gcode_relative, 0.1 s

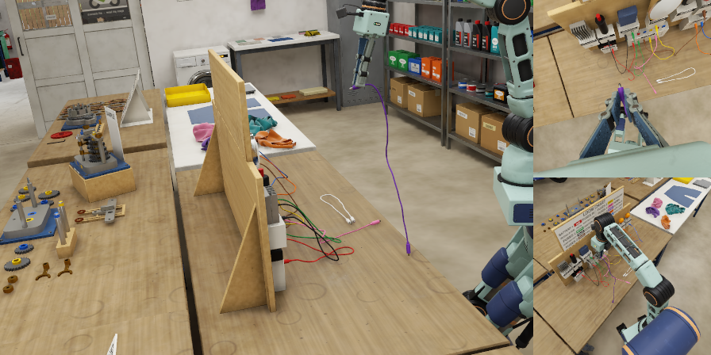R 493 117 550, 23 9 -97, 39 -92 1, 10. Base. Camera 395 1676 855, 23 -91 -34, -97 -21 -10

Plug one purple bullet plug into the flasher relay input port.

G91 G1 X0.0 Y0.0 Z0.0 A0.0 B0.0 C0.0 S0.4
M100 (base) 5.0 -10.8 0.0
